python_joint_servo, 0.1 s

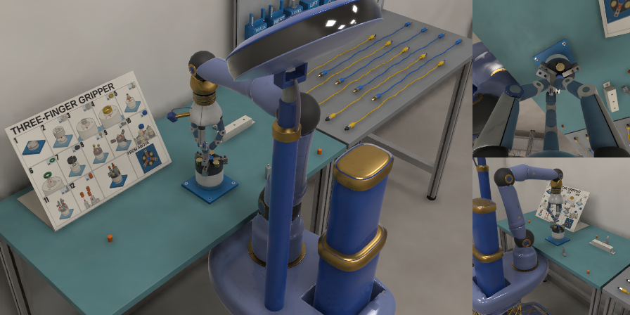R joints 24 -20 21 118 6 81 53, 315 15 162, 0 -1 -100, 52 -85 1, 11, tips 0 -13 146, 12 7 146, -13 7 146. Torso joints 390. Base. Camera -679 967 1170, 54 -58 -61, -73 -68 1
arm.servo_j([0.420, -0.343, 0.362, 2.053, 0.109, 1.413, 0.929])
arm.gripper.move(0.011)
arm.move_thumb(0.000, -0.013, 0.146)
arm.move_index(0.012, 0.007, 0.146)
arm.move_middle(-0.013, 0.007, 0.146)
torso.move(0.390)
base.move(0.000, 0.000, 0.000)

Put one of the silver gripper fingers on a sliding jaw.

arm.servo_j([0.416, -0.331, 0.363, 2.080, 0.112, 1.381, 0.921])
arm.gripper.move(0.000)
arm.move_thumb(0.000, -0.005, 0.143)
arm.move_index(0.000, 0.001, 0.140)
arm.move_middle(-0.001, 0.002, 0.140)
